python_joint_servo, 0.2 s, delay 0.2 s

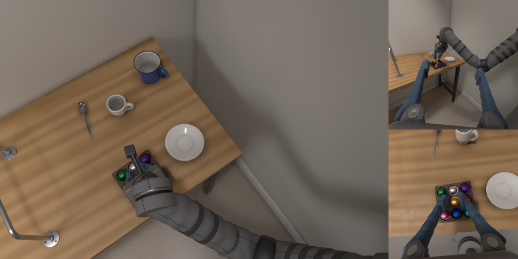R joints 30 -7 -1 97 22 -123 -116, 644 -248 77, 45 -23 -86, -45 -89 0, 27. L joints -12 63 -10 135 -58 35 -89, 374 121 228, 31 -95 -7, -95 -31 -8, 124. Camera 423 -140 915, 15 -33 -93, -90 -44 1
right.servo_j([0.519, -0.123, -0.022, 1.699, 0.385, -2.149, -2.021])
right.gripper.move(0.027)
left.servo_j([-0.208, 1.094, -0.167, 2.349, -1.017, 0.608, -1.548])
left.gripper.move(0.124)

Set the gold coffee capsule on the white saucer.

right.servo_j([0.504, -0.111, -0.033, 1.690, 0.382, -2.117, -2.019])
